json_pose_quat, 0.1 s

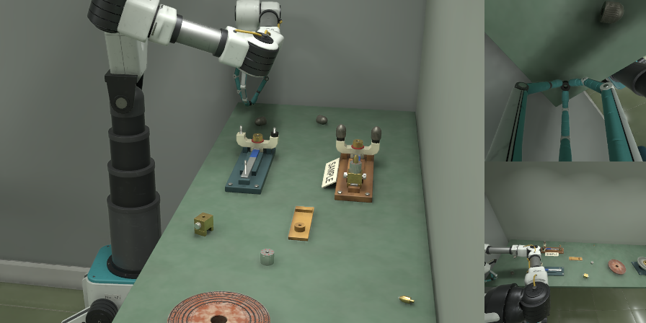R 344 240 29, 1 7 -100, -96 -29 -3, 16, tips 0 -13 199, 13 7 199, -13 8 199. Base. Camera 481 -2004 795, -6 91 -40, 100 7 -1
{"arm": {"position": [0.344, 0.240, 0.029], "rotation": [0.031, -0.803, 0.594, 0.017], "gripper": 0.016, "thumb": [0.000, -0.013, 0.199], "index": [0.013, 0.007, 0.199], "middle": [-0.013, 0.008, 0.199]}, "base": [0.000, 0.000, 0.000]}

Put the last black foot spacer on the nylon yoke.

{"arm": {"position": [0.345, 0.185, 0.049], "rotation": [0.030, -0.803, 0.594, 0.017], "gripper": 0.000, "thumb": [0.000, -0.006, 0.197], "index": [0.004, 0.003, 0.196], "middle": [-0.003, 0.002, 0.196]}}
